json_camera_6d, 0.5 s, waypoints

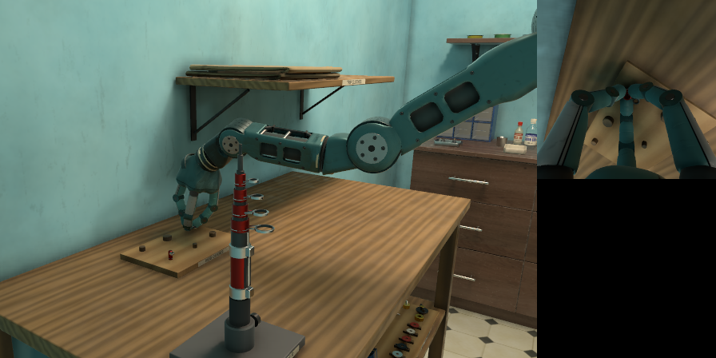R -174 96 1022, -26 89 38, 80 41 -43, 6, tips 0 -10 152, 10 6 151, -10 6 151. Base. Camera 378, 2 -97 -25
{"arm": {"position": [-0.174, 0.096, 1.022], "rotation": [0.536, -0.194, 0.821, 0.804, 0.412, -0.428], "gripper": 0.006, "thumb": [0.000, -0.010, 0.152], "index": [0.010, 0.006, 0.151], "middle": [-0.010, 0.006, 0.151]}, "base": [0.000, 0.000, 0.000]}

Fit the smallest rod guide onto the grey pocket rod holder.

{"arm": {"position": [-0.175, 0.070, 1.014], "rotation": [0.536, -0.193, 0.822, 0.804, 0.414, -0.427], "gripper": 0.000, "thumb": [0.000, -0.002, 0.148], "index": [0.000, -0.001, 0.145], "middle": [0.001, 0.000, 0.145]}, "base": [0.000, 0.000, 0.000]}
